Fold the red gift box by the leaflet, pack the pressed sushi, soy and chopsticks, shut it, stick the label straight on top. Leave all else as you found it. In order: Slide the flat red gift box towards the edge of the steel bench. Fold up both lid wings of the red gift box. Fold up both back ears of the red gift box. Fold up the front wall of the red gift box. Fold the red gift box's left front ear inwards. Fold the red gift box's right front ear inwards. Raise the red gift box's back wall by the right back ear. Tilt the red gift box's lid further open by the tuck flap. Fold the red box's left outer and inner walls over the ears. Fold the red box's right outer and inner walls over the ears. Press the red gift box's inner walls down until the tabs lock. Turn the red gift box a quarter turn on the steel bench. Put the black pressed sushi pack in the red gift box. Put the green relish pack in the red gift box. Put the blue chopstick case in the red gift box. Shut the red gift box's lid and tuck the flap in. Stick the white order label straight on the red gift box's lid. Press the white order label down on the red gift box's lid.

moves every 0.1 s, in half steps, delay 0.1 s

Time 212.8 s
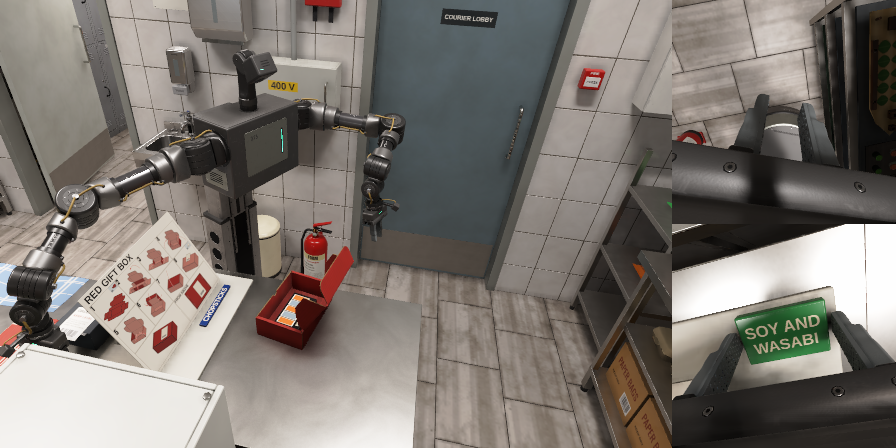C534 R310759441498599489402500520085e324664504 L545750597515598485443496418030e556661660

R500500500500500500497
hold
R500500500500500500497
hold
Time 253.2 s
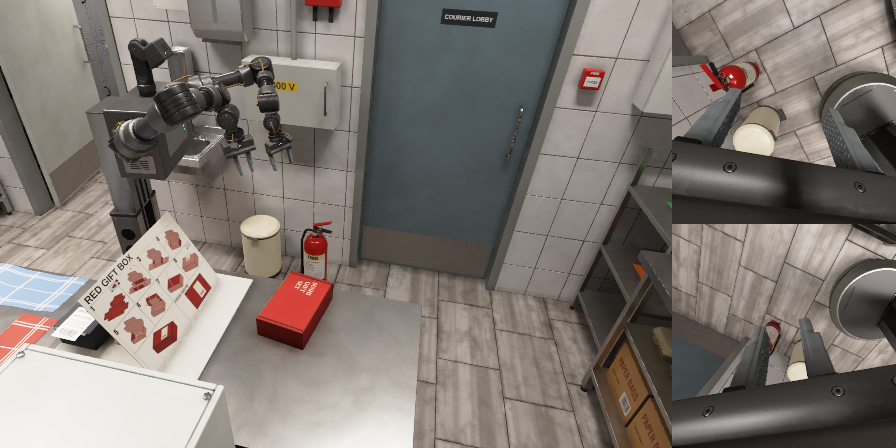C534 R420688607520598503411520460030e388605548 L442728699520598496425513435080e413636757

L496498500 B429503459
B429503460
B429503459
B432503461
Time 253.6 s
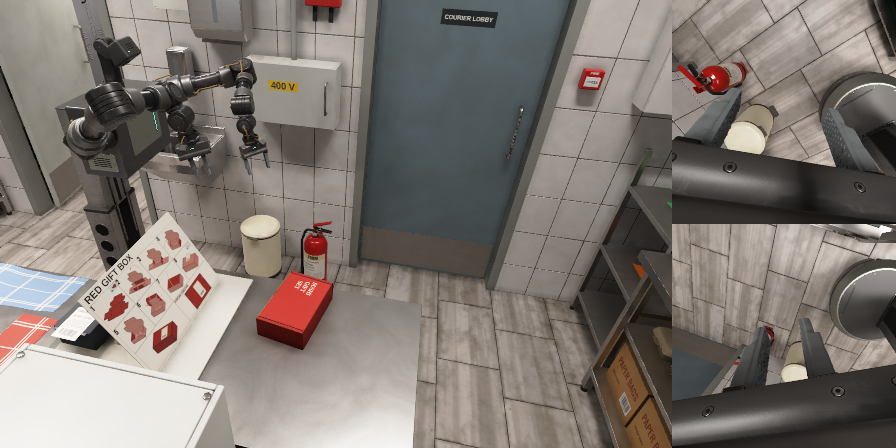C534 R379687596521598500406520472030e346605542 L413727684520598493417513446080e395636746

B436503464
B442502468
B450502473
B458501477
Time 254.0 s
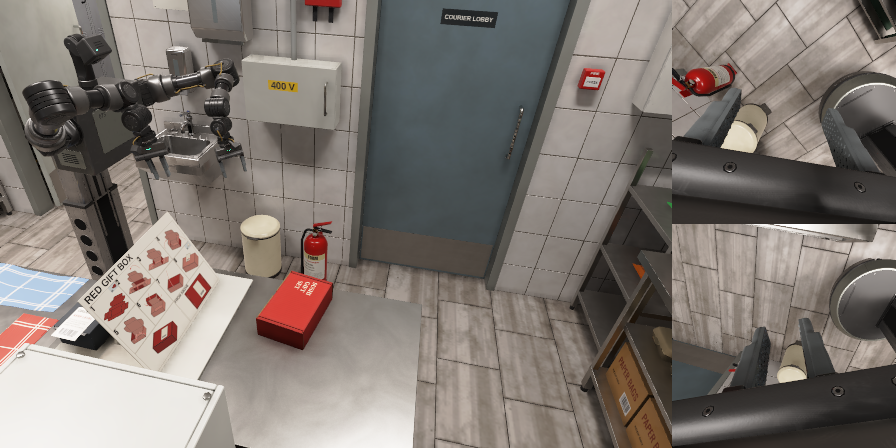C534 R345687591521598498404521482030e306605541 L389727676519598491412513455080e378636738

L504502501 B468501481
R506502500 L505502503 B478501488
B489501494
B503501493
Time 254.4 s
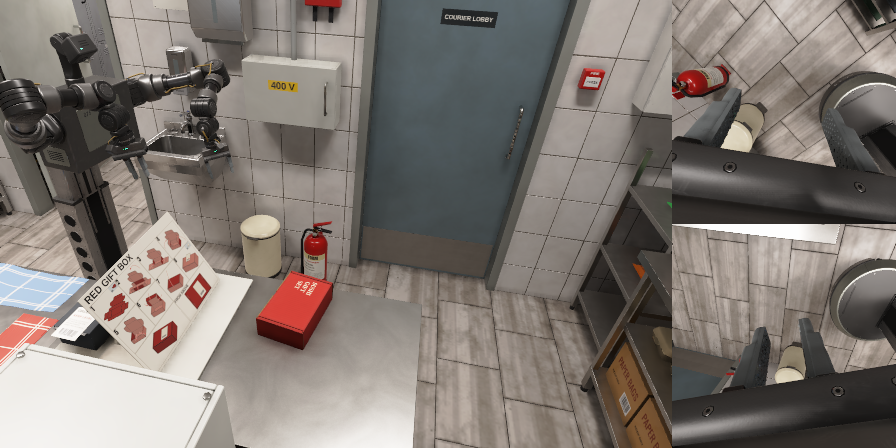C534 R330687590521598497403521487030e285605542 L377727673519598490410513459080e368636735

B518500480
L507504496 B534499461
B547498444
R505506485 B555497436
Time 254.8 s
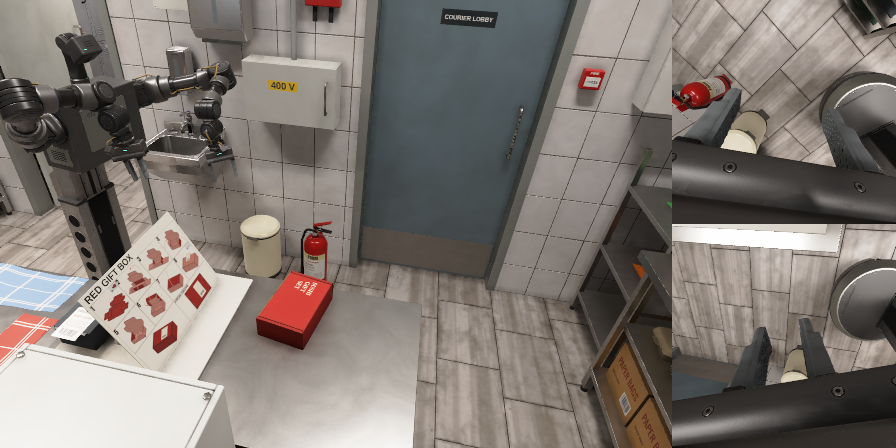C534 R333686583521598495402521493030e284604538 L385727662518598488407513465080e376636727

L504502490 B559497432
B558497434
B550497443
B538498455
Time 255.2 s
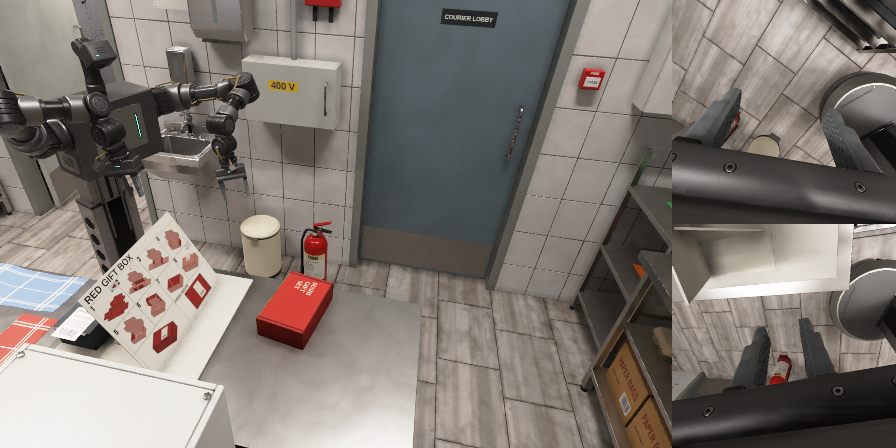C534 R338688559519598493402520509030e281605523 L402728628516598487403513480080e406636692

R494496506 L493496507 B524499472
R495496506 L493496507
R495496511 L495496511
hold
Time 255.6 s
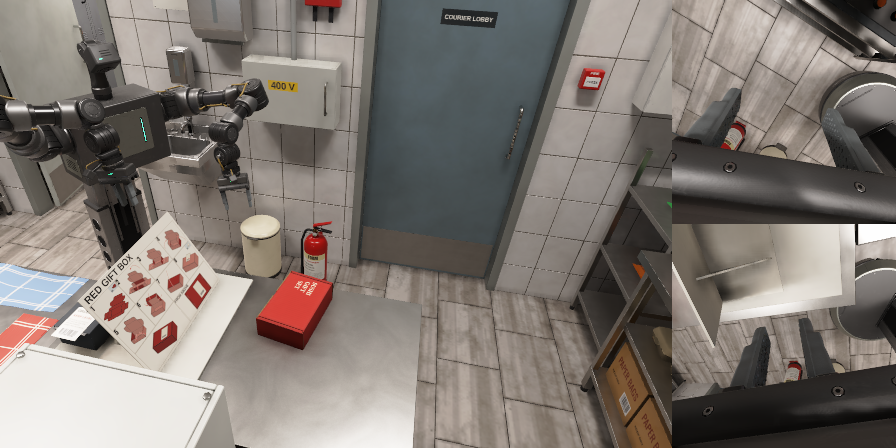C534 R337688546519598491404520518030e278605515 L408728609514598485401513490080e418636673

L499498506
hold
hold
hold
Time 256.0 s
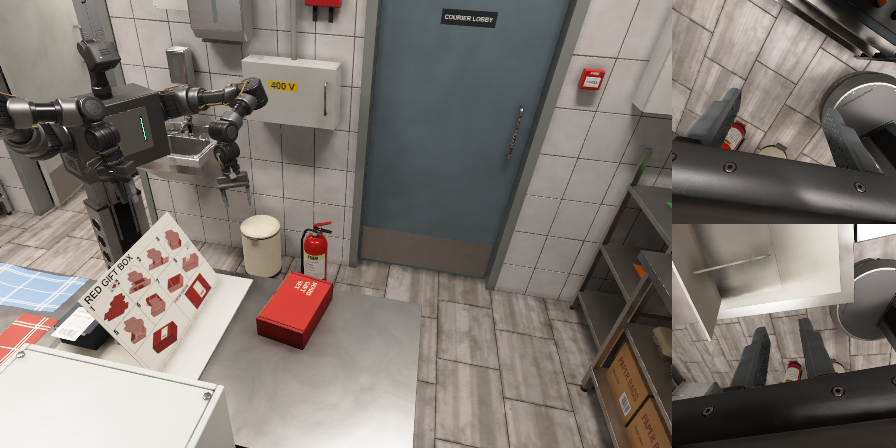C534 R338687548519598491404520517030e278605516 L408727611514598485401513489080e417636674

R498498501
hold
hold
hold
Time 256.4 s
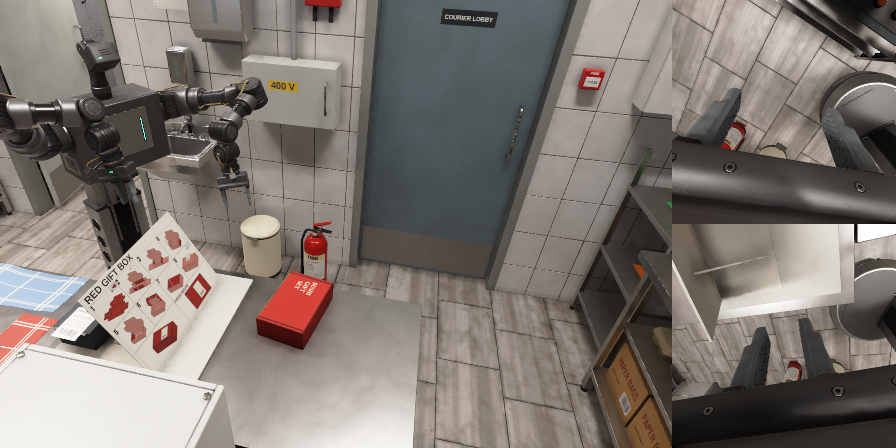C534 R337687548519598491404520517030e279605516 L408727611514598485401513489080e417636674

E494500
E473500
E442500
E413500
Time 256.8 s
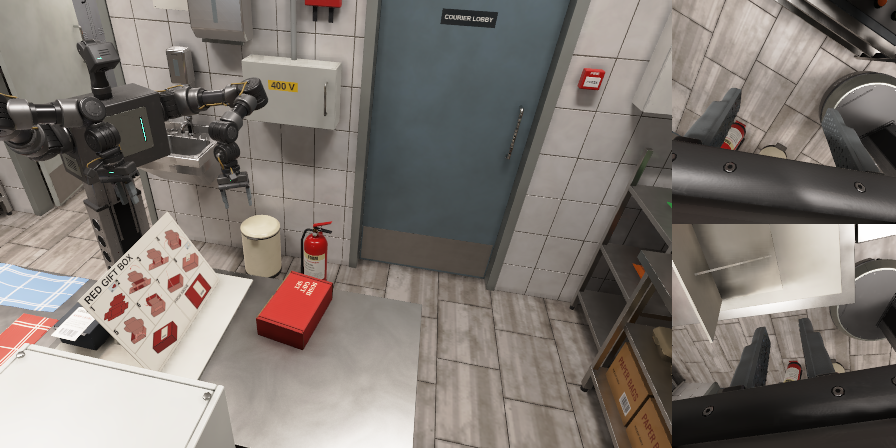C534 R338687547519598491404520517030e279605516 L408727611514598485401513489080e417636674

E401500
E411500
E440500
hold
